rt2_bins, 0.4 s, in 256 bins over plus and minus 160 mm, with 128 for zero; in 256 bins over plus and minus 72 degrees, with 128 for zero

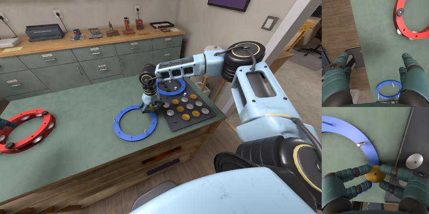R 481 -158 36, 0 0 -100, 5 -100 0, 14, tips 19 -15 108, 19 15 108, -19 15 108, -19 -15 108. L 437 343 199, 0 0 -100, 98 -21 0, 112, tips 19 66 131, 19 -66 131, -19 -66 131, -19 66 131. Base. Head -26 49. Camera 124 -34 496, 59 -29 -76, -44 -90 0

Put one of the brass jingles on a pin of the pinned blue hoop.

0 124 130 125 128 128 128 255 128 128 128 128 128 128 128 128 128 128 128 128 128 128 128 128 128 128 0 128 128 128 128 128 128 128 128 128 128 128 128 128 128 128 128 128
